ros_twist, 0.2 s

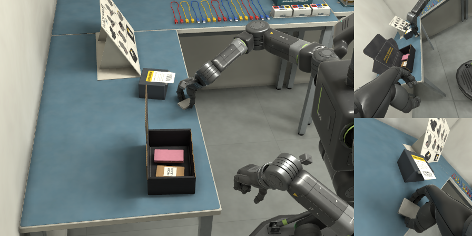R 513 -356 15, 1 0 -100, 55 -83 0, 40, tips 15 19 124, 24 73 126, 7 74 125, -10 40 57, -21 41 52. L 368 273 167, 0 0 -100, -50 87 0, 30, tips 15 -24 124, 24 -69 125, 7 -69 125, -10 -40 66, -22 -39 59. Base. Camera 629 1132 1175, -4 -77 -64, -100 4 1

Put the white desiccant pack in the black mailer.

right_twist: {linear: {x: 0.031, y: 0.110, z: 0.048}, angular: {x: 0.00, y: 0.00, z: 0.00}}
right_gripper: {position: 0.025}
right_thumb: {thumb_x: 0.000, thumb_y: 0.000, thumb_z: 0.000}
right_index: {index_x: 0.000, index_y: 0.000, index_z: 0.000}
right_middle: {middle_x: 0.000, middle_y: 0.000, middle_z: 0.000}
right_ring: {ring_x: 0.000, ring_y: 0.000, ring_z: 0.000}
right_little: {little_x: -0.003, little_y: 0.005, little_z: -0.004}
left_twist: {linear: {x: 0.002, y: -0.004, z: 0.000}, angular: {x: 0.00, y: 0.00, z: 0.00}}
left_gripper: {position: 0.030}
left_thumb: {thumb_x: 0.000, thumb_y: 0.000, thumb_z: 0.000}
left_index: {index_x: 0.000, index_y: 0.000, index_z: 0.000}
left_middle: {middle_x: 0.000, middle_y: 0.000, middle_z: 0.000}
left_ring: {ring_x: 0.000, ring_y: 0.000, ring_z: 0.000}
left_little: {little_x: 0.000, little_y: 0.000, little_z: 0.000}
cmd_vel: {linear: {x: 0.000, y: 0.000}, angular: {z: 0.00}}
